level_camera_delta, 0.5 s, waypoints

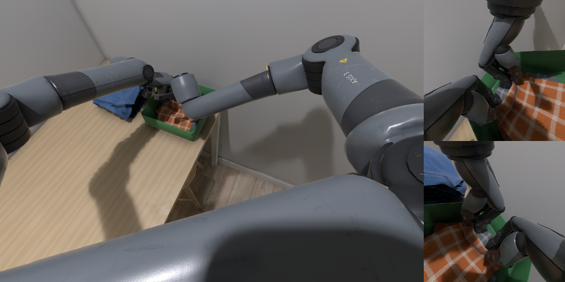R -94 611 490, 0 100 0, -2 0 100, 0, tips 16 38 124, 24 52 125, 6 51 124, -13 48 121. L -172 614 515, 0 100 -2, -74 -1 -67, 0, tips 16 -38 124, 24 -54 125, 6 -53 127, -13 -48 121. Base. Camera 666, 0 89 46, 100 0 0

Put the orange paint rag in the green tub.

R502504500503500498500t504528487i499483492m500493497r500500500 L500502502503500499501t504470487i498516493m500514493r500500500 B500500500
